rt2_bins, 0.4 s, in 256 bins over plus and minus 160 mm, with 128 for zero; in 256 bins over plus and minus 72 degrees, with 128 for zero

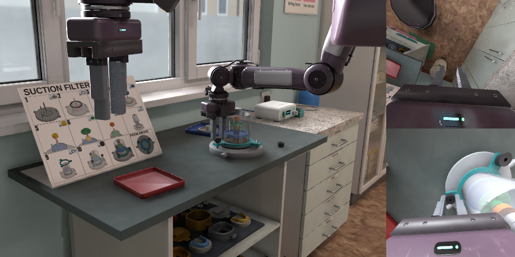R 496 -303 71, 0 0 -100, -67 -75 0, 22. L 401 496 326, 0 0 -100, 0 100 0, 30. Base. Camera 97 959 438, 35 -90 -25, -93 -36 1

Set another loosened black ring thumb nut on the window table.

0 128 128 129 128 128 204 226 128 128 128 128 128 128 185 128 128 128
